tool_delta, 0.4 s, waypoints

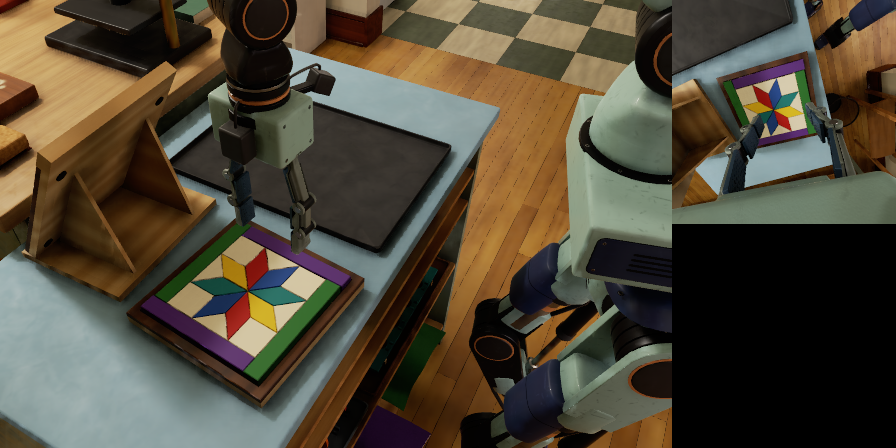R -79 527 545, 0 100 0, 83 0 -56, 74. Base. Camera 689, 0 70 72, 100 0 0

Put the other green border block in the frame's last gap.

R503495498500500500561
